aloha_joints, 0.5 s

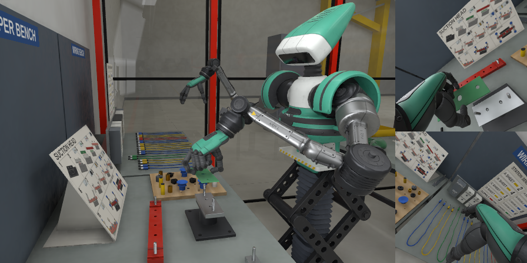R joints 13 58 40 114 67 -108 2, 376 -480 305, 0 -1 -100, 100 0 0, 96, tips 15 -12 123, 21 106 124, 4 106 125, -13 107 122, -28 104 102. L joints 43 53 -33 120 43 -88 43, 495 223 167, 0 0 -100, -100 -1 0, 27, tips 16 -19 107, 16 -76 108, 6 -45 64, -10 -43 57, -22 -42 51. Torso joints 310. Base. Camera 687 1006 463, -21 -96 -20, -98 22 1
[0.744, 0.921, -0.567, 2.096, 0.755, -1.537, 0.756, 0.28, 0.016, -0.019, 0.107, 0.016, -0.076, 0.108, 0.006, -0.045, 0.064, -0.010, -0.043, 0.057, -0.022, -0.042, 0.051, 0.232, 1.017, 0.697, 1.988, 1.165, -1.884, 0.030, 1.00, 0.015, -0.012, 0.123, 0.021, 0.106, 0.124, 0.004, 0.106, 0.125, -0.013, 0.107, 0.122, -0.028, 0.104, 0.102, 0.310, 0.000, 0.000, 0.000]

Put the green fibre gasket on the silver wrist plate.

[0.651, 0.857, -0.682, 2.179, 0.581, -1.528, 0.888, 0.12, 0.016, -0.027, 0.105, 0.017, -0.068, 0.106, 0.006, -0.045, 0.064, -0.010, -0.043, 0.057, -0.021, -0.041, 0.052, 0.232, 1.016, 0.696, 1.988, 1.165, -1.883, 0.031, 1.00, 0.015, -0.012, 0.123, 0.021, 0.106, 0.124, 0.004, 0.106, 0.125, -0.013, 0.107, 0.122, -0.028, 0.104, 0.102, 0.310, 0.000, 0.000, 0.000]
